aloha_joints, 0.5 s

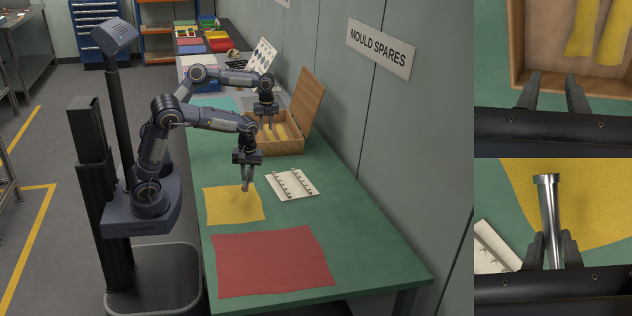R joints -16 22 -4 95 -20 68 -55, 457 -176 103, 0 0 -100, -97 26 0, 21. L joints 0 43 19 57 -32 88 -70, 589 191 136, 0 0 -100, 100 5 0, 31. Torso joints 407. Base. Camera 305 -1444 948, 8 86 -51, 99 -10 -2
[0.001, 0.746, 0.336, 0.995, -0.562, 1.536, -1.214, 0.29, -0.275, 0.386, -0.068, 1.667, -0.345, 1.183, -0.952, 0.19, 0.407, 0.000, 0.000, 0.000]

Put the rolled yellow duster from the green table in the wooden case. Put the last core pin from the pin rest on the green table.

[0.003, 0.744, 0.336, 0.998, -0.561, 1.535, -1.214, 0.29, -0.350, 0.421, -0.044, 1.659, -0.342, 1.188, -0.852, 0.00, 0.407, 0.003, -0.037, 0.000]
